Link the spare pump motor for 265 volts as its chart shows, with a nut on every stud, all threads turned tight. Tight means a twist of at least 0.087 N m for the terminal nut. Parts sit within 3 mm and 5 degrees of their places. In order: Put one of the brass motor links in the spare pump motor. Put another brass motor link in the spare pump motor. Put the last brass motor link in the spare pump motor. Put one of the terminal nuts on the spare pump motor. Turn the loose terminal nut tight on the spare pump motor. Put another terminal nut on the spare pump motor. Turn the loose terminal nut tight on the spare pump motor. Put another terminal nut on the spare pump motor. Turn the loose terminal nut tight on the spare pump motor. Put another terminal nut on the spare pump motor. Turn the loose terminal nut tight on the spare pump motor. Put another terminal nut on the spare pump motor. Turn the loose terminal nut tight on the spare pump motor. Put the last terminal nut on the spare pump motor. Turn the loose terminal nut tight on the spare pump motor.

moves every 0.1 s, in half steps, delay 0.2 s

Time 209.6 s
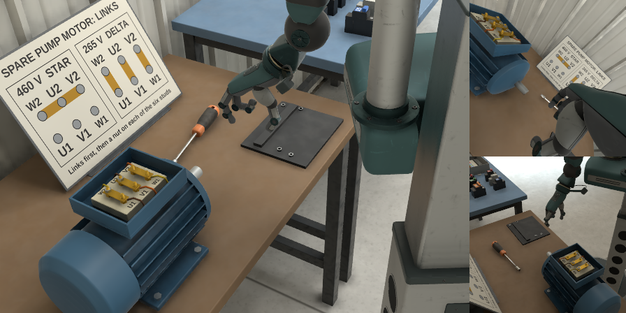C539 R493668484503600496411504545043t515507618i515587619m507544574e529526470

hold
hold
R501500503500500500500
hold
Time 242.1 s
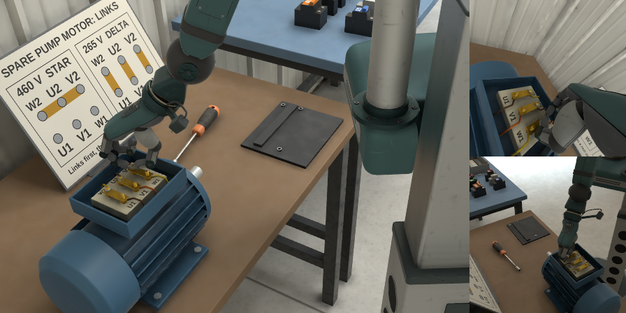C539 R439662448496600496400496509003t521534606i518560609m507544570e515535450

Rt496504500i503495499
Rt502507499i498492498
Rt506509497i495490496
Rt507507498
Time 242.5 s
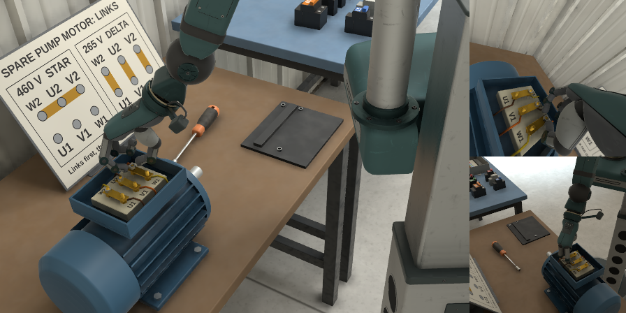C539 R439662448496600496400496509000t510535606i527557609m507544570e515535450

hold
Rt507507497i495494496
Rt507507496
hold
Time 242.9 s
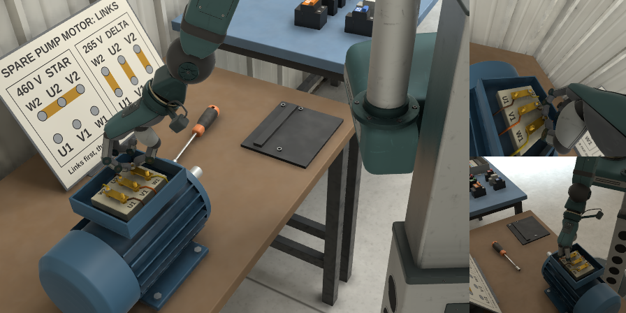C539 R439662448496600496401496509000t512537607i526553609m507544570e515535450

Rt506508495i497493496
Rt506508495
hold
hold
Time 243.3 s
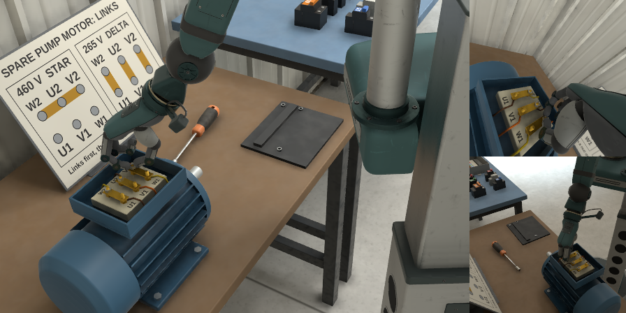C539 R439662448496600496401496509000t516536607i522555609m507544570e515535450

Rt503500499i499501499
Rt503499499i498504499
Rt503498499i498505499
Rt499498499i500504500
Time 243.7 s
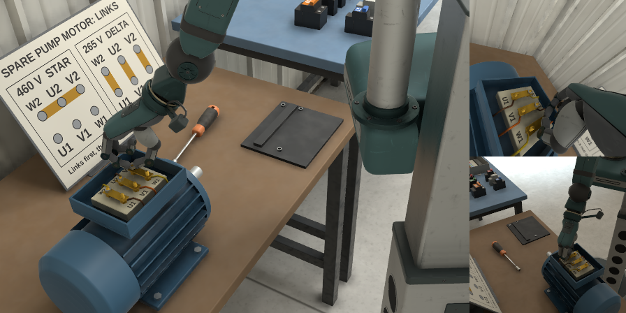C539 R439662448496600496401496509000t518535607i520555609m507544570e515535450

Rt494498500i504502500
Rt490500500i508499500
Rt490501500i509497500
Rt494503500i505496500
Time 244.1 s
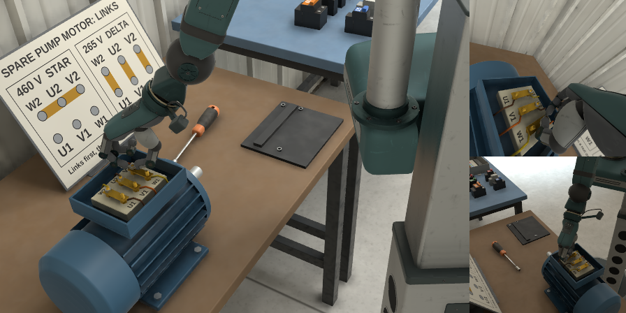C539 R439662448496600496400496509004t519534605i519560608m507544570e515535450

Rt500506499i500493498
Rt504509498i495491497
Rt506509498i495491497
Rt507507498
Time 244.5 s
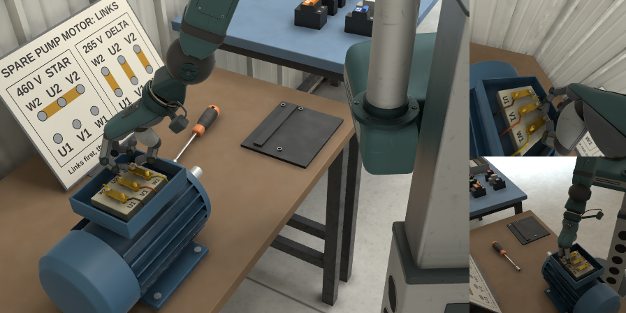C539 R439662448496600496400496509000t510536605i527556608m507544570e515535450

hold
Rt506507496i496494496
Rt506507495
Rt506507495i495494495
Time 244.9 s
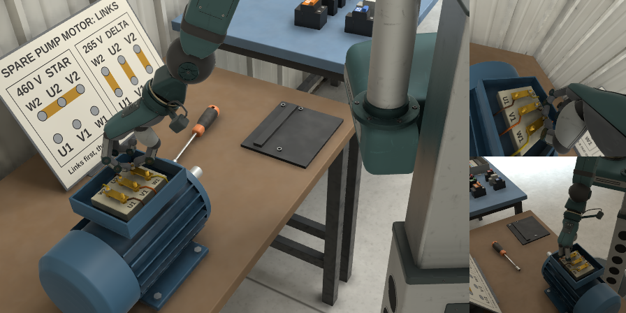C539 R439662448496600496401496509000t513537607i525554609m507544570e515535450

Rt506508495
hold
Rt504509496i500493496
hold
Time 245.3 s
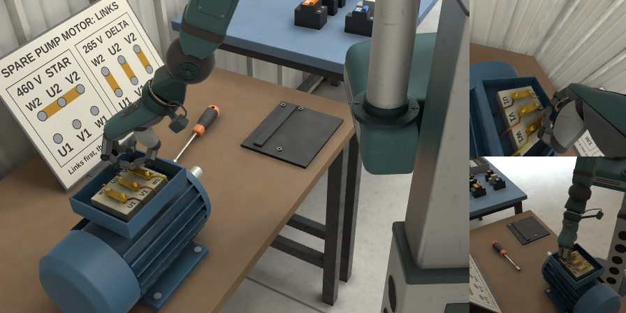C539 R439662448496600496401496509000t518536607i520556609m507544570e515535450

Rt502499499i499502500
Rt502498499i499505500
hold
Rt497498500i503503500
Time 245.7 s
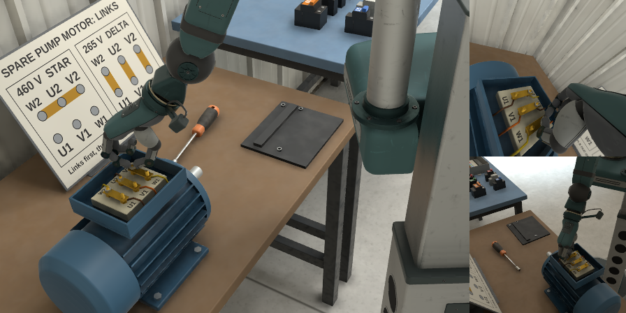C539 R439662448496600496401496509000t519535607i519556609m507544570e515535450

Rt492499500i507500500
Rt489501500i509497500
Rt492502500i507496500
Rt497505500i502494499
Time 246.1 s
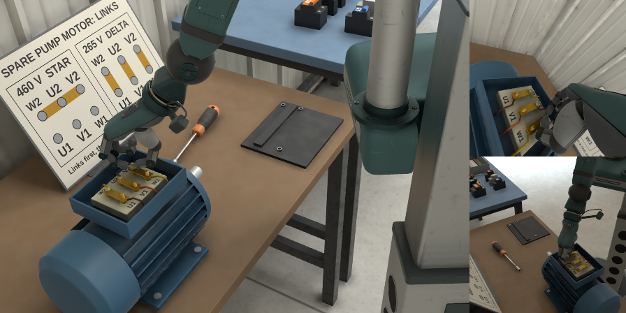C539 R439662448496600496400496509004t518533606i521560609m507544570e515535450

Rt503508498i497492497
Rt506510497i495491496
Rt507507498
Rt507506497i496494497
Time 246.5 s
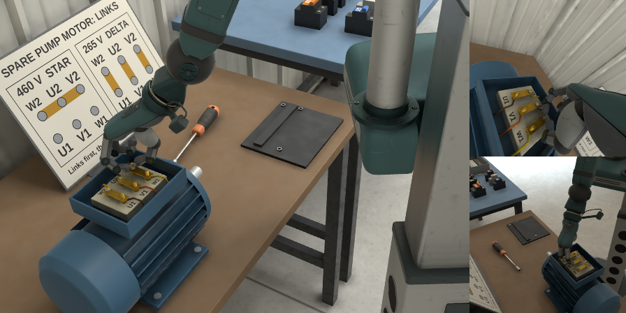C539 R439662448496600496400496509000t510537606i526554608m507544570e515535450

hold
Rt506507496i495494496
Rt506507496
Rt506508495
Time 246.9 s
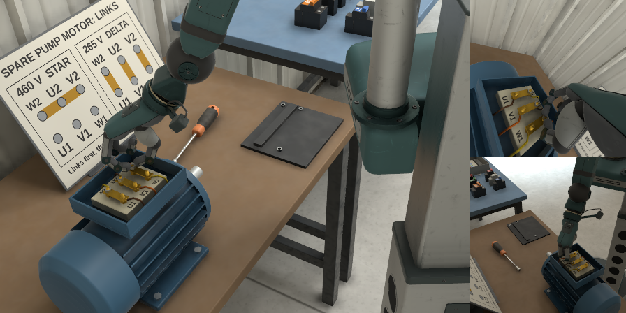C539 R439662448496600496401496509000t513536607i525554609m507544570e515535450

Rt506508495i498493496
hold
Rt505508496
Rt503499499i499501499
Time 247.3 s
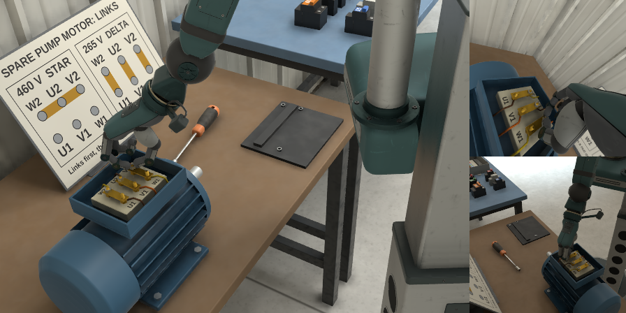C539 R439662448496600496401496509000t517536607i521555609m507544570e515535450

Rt504498499i499504500
Ri499505500
Rt498498499i501504500
Rt493499500i505502500
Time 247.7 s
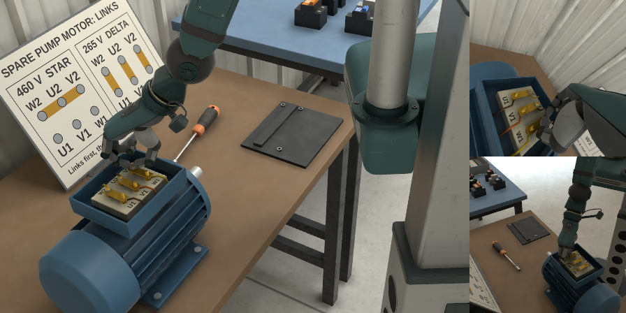C539 R439662448496600496400496509000t520535606i519556608m507544570e515535450

Rt489501500i508498500
Rt490502501i508497500
Rt495503500i504495499
Rt501506499i498493498
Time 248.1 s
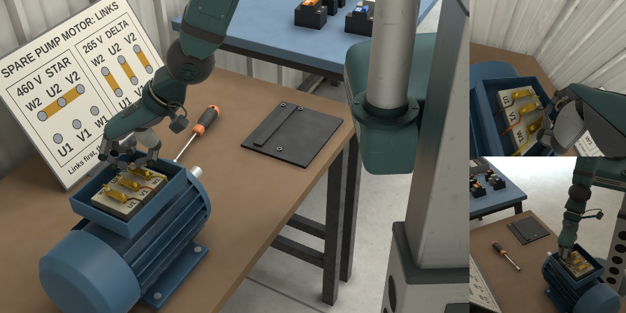C539 R439662448496600496400496509003t515534605i523560609m507544570e515535450

Rt505509497i495491496
Rt507507498i495492497
hold
R500502500t507507497
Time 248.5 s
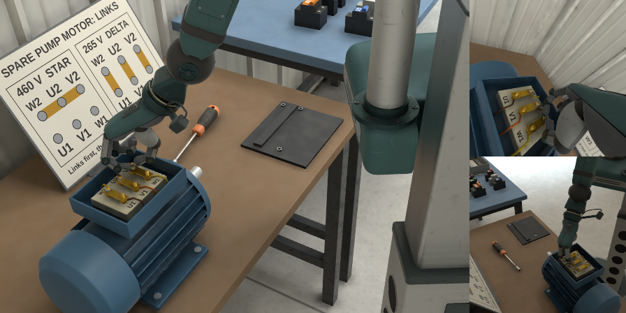C539 R439662448496600496400496509000t511537606i525554608m507544570e515535450

Ri497493496
Rt505507496
Rt506508495
Ri498493496
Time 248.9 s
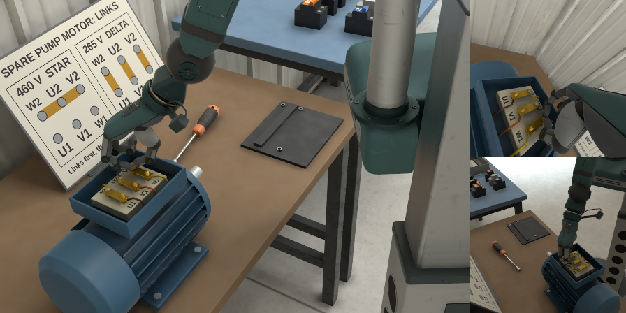C539 R439662448496600496401496509000t514536607i524555609m507544570e515535450

Rt506508495
Ri498493496
Rt503500499i497501499
Rt503499499i498503499
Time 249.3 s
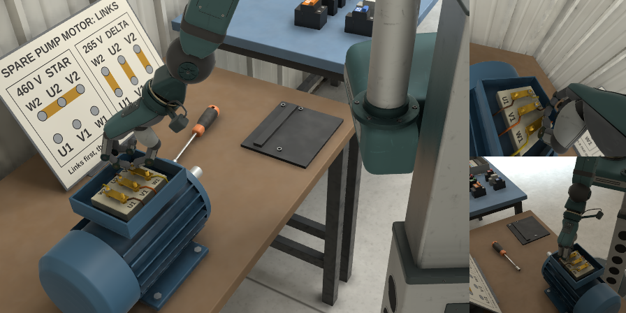C539 R439662448496600496401496509000t517536607i521555609m507544570e515535450

Rt503498499i499505500
Rt500498499
Rt495498500i504502500
Rt491500501i508499500
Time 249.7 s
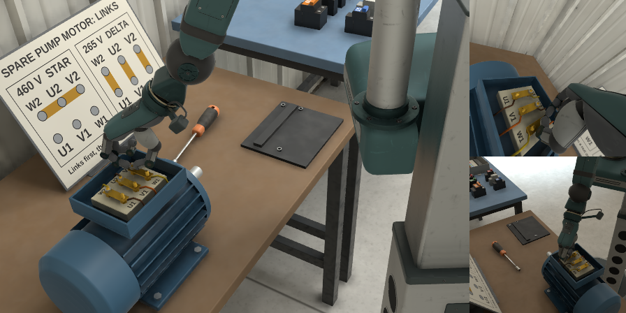C539 R439662448496600496400496509001t521535606i518558608m507544570e515535450

Rt489501501i509497500
Rt493502500i506496499
Rt498505499i500494499
Rt504508498i496491497
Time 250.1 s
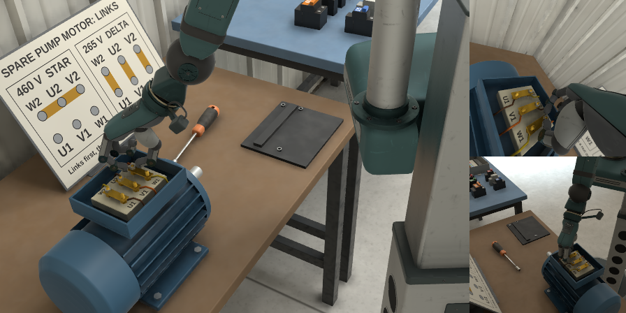C539 R439662448496600496400496509003t513534606i525559609m507544570e515535450

Rt506510497i495491496
Rt506507498i496494497
Rt506507497
Rt506507496
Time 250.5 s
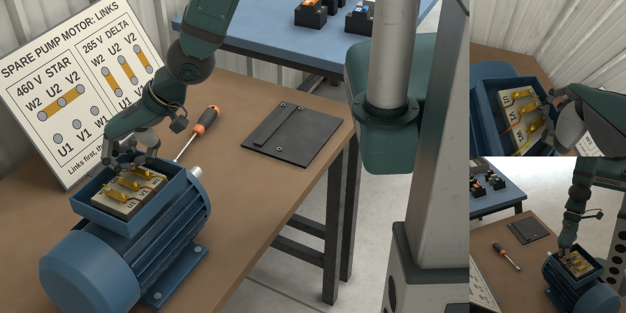C539 R439662448496600496401496509000t511537606i526554608m507544570e515535450

Rt506507496i496493496
Rt506508495
Rt506508495
Ri498493495
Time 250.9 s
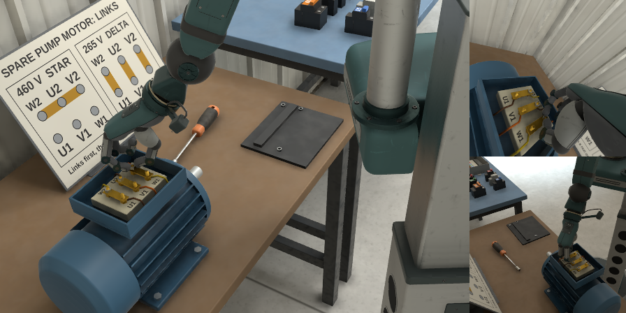C539 R439662448496600496401496509000t515536607i524555609m507544570e515535450

hold
Rt504509495
Rt502499499i499502500
Rt503498499i500505500
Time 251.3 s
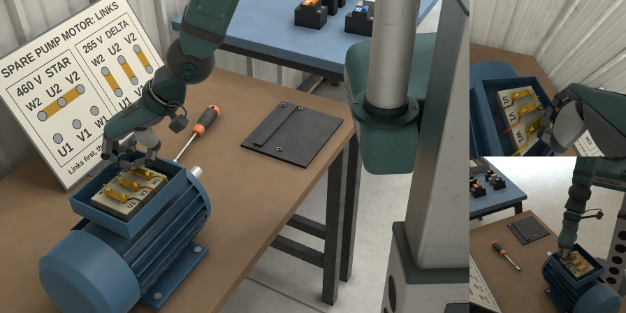C539 R439662448496600496401496509000t518535607i519556609m507544570e515535450

Rt502497499
Rt497498500i502504500
Rt492499500i506500500
Rt489501500i509498500
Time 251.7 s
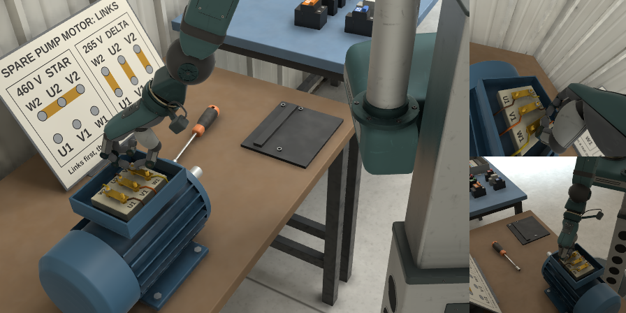C539 R439662448496600496400496509003t521534606i518559609m507544570e515535450

Rt491502500i507496500
Rt497504500i503495499
Rt502507499i497492498
Rt506510497i495490496
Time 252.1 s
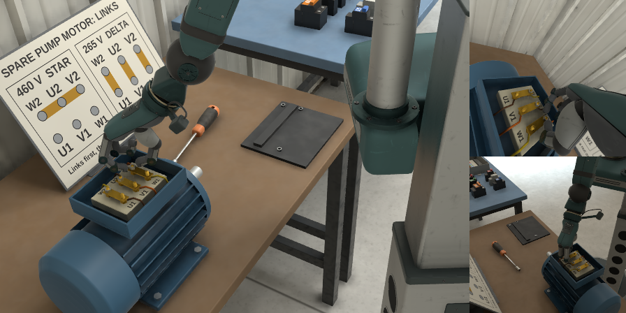C539 R439662448496600496400496509002t511534606i527559609m507544570e515535450

Rt507507498
hold
Ri496494496
Rt506507496i495494496
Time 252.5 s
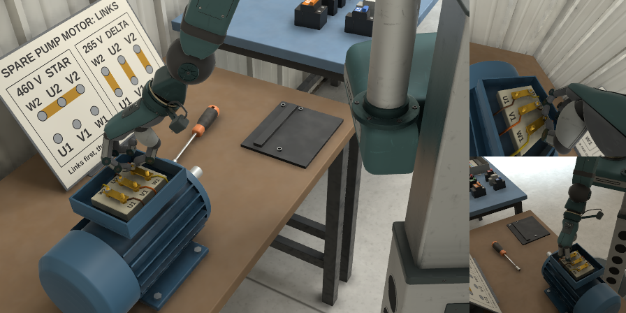C539 R439662448496600496401496509000t511537606i526554609m507544570e515535450

Rt506507496
Rt506508495
Rt506508495i498493496
Rt506508495
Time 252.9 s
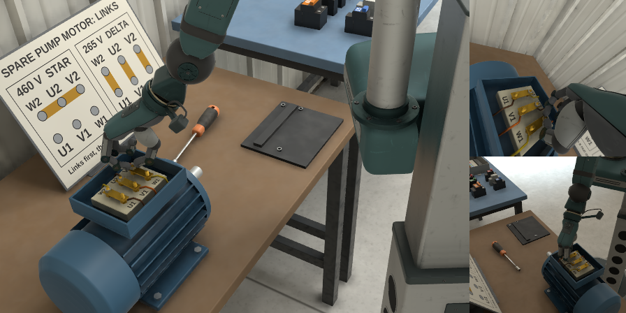C539 R439662448496600496401496509000t515536607i522555609m507544570e515535450

hold
Rt503500499i498501499
Rt503499499i498504500
Rt502498499i498505500
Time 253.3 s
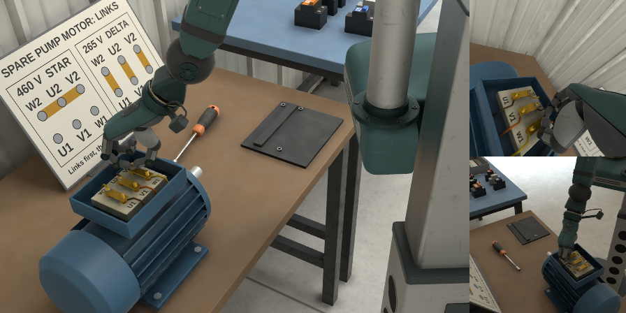C539 R439662448496600496401496509000t518535607i520555609m507544570e515535450

Rt499498499i500504500
Rt494498500i504502500
Rt490500500i508499499
Rt489501501i509497500
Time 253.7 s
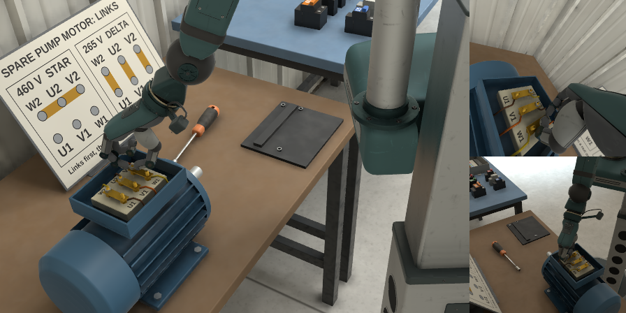C539 R439662448496600496400496509003t521534605i518560609m507544570e515535450

Rt494503500i506495499
Rt500506499i500493499
Rt505509498i495491497
Rt506509497i494491496
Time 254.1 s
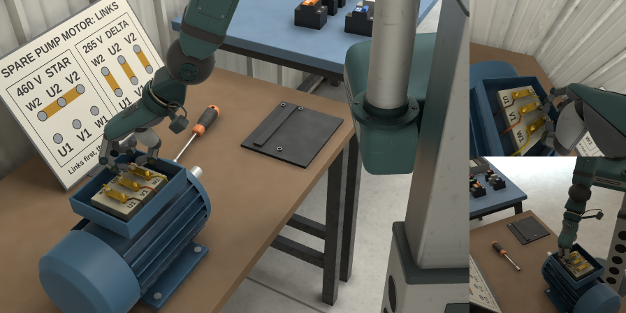C539 R439662448496600496400496509001t510534606i527558608m507544570e515535450

Rt507507498i496494497
R500502500
Rt507507496i497493496
hold
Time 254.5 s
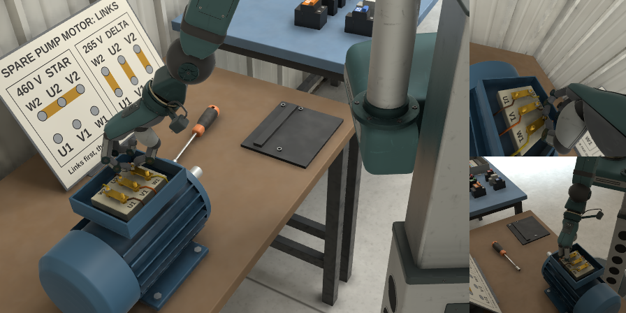C539 R439662448496600496401496509000t512537607i524555609m507544570e515535450

Rt506507495i497493495
Rt506508495i497493495
Rt506508495i497493496
hold
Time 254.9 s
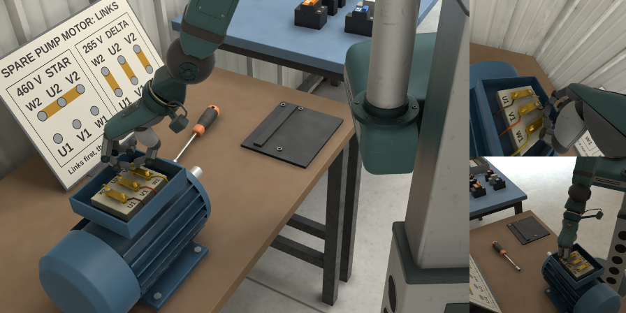C539 R439662448496600496401496509000t515536607i523555609m507544570e515535450

hold
Rt503499499i500502500
Rt503498499i499505500
hold
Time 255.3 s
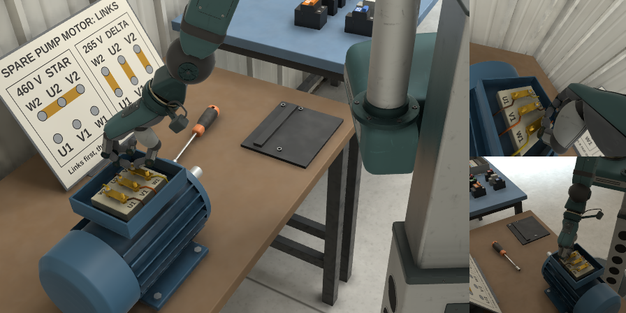C539 R439662448496600496401496509000t518535607i518556609m507544570e515535450

Rt497498500i503504500
Rt492500500i507500500
Rt489501500i510497500
Rt492502500i507496500
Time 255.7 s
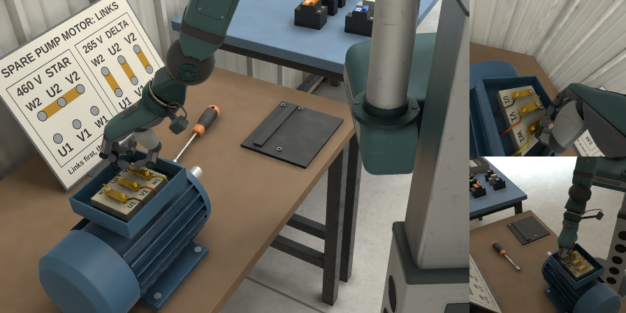C539 R439663448496600496400496509003t520534606i518560609m507544570e515535450

Rt497504500i501494499
Rt503507498i496492497
Rt506509497i495490496
Rt506507498i496493497
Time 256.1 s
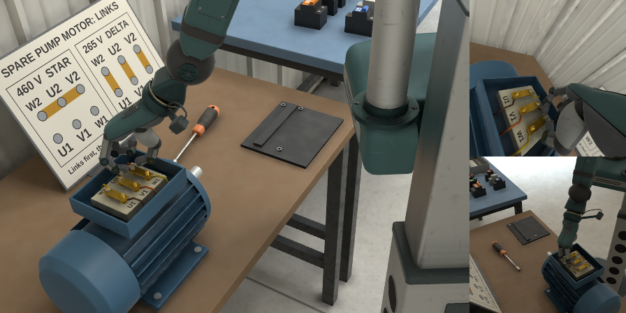C539 R439662448496600496400496509000t510535606i528557609m507544570e515535450

Rt506507498
Rt507507497
Ri496494496
Rt506507495
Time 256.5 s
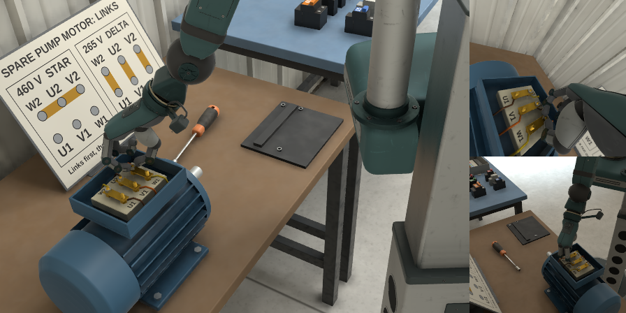C539 R439662448496600496401496509000t512537607i525554609m507544570e515535450

Rt506508495i496493495
Rt506508495
hold
Rt505509496i501493496
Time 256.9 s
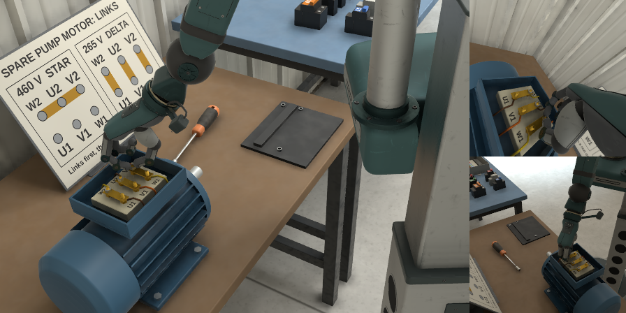C539 R439662448496600496401496509000t516536607i521555609m507544570e515535450

Rt503500499i500501500
Rt504498499i500504500
Ri499505500
Rt499498499i501504500
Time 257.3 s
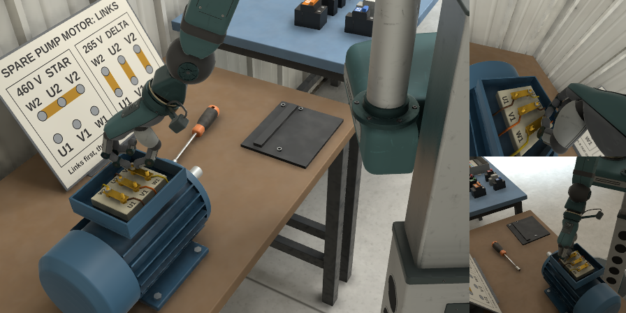C539 R439662448496600496401496509000t518535607i519556609m507544570e515535450

Rt493499500i505501500
Rt489500500i508498500
Rt489502501i508497500
Rt495503500i504495499
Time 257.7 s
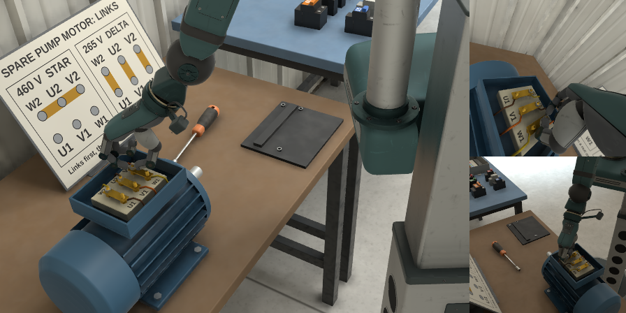C539 R439663448496600496400496509004t519534605i520560609m507544570e515535450

Rt502507499i499493498
Rt506509497i495491496
Rt507507498i495492497
hold
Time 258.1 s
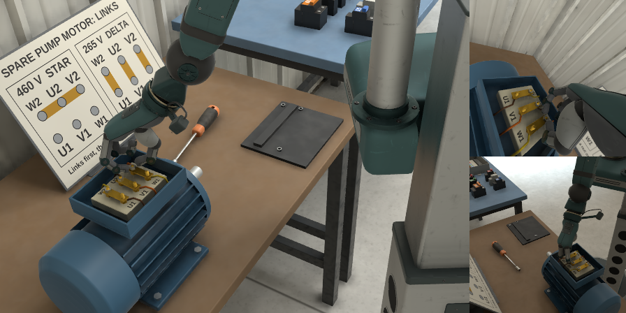C539 R439662448496600496400496509000t510536606i527555608m507544570e515535450

hold
Rt506507496
Ri496494495
Rt506508495
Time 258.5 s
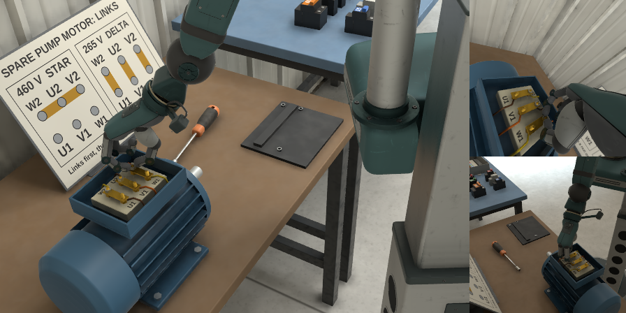C539 R439662448496600496401496509000t514536607i525554609m507544570e515535450

Rt506508495
Rt506508495i498493496
hold
Rt503500500i498500500
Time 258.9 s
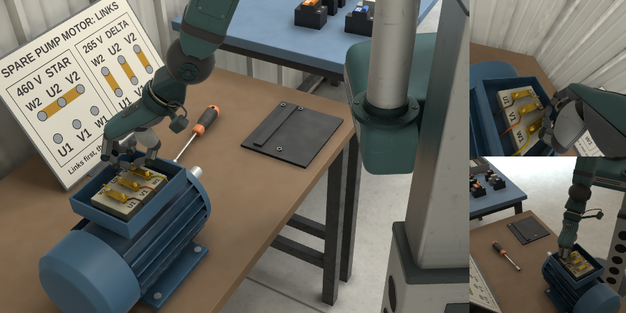C539 R439662448496600496401496509000t516536607i521556609m507544570e515535450

Rt503499499i500503500
Rt503498499i499505500
Rt500498499i500505500
Rt495498500i503502500
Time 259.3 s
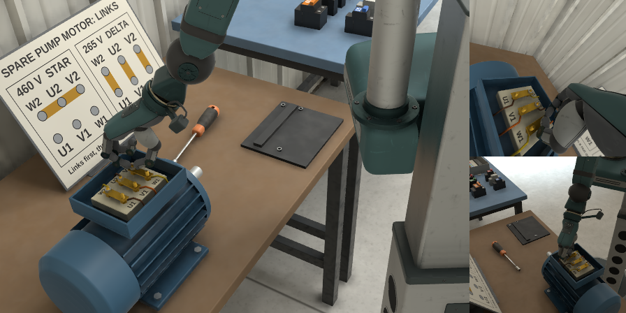C539 R439662448496600496401496509000t520535607i518556609m507544570e515535450

Rt491500500i508499500
R500500500t489501500i509497500
Rt493503500i506496500
Rt499505499i501494498
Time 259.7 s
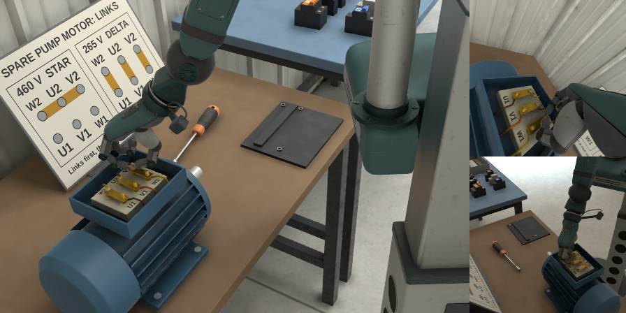C539 R439663448496600496400496509004t517533606i521560609m507544570e515535450

Rt504508498i496491497
Rt506509497i495490496
Rt507507498i496494497
hold
